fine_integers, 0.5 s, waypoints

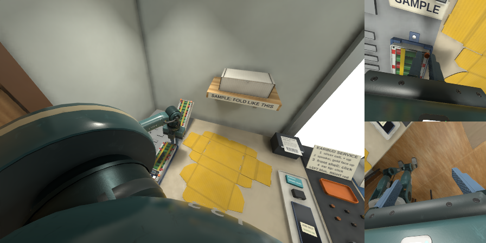R 284 -395 400, 0 0 -100, 0 -100 0, 110. L 362 419 56, 0 0 -100, 43 -90 0, 16. Base. Head 47 41. Camera 87 61 611, 51 55 -66, 73 -68 0
28370,-39472,39994,-31407,-1,7,11000,36249,41875,5616,-30614,-6918,-62,1616,0,0,0,8194,7202

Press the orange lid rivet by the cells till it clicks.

28363,-39456,40003,-31409,-1,6,11000,35768,42621,3671,-30615,-6927,-46,1616,-6,-19,4,8178,7199
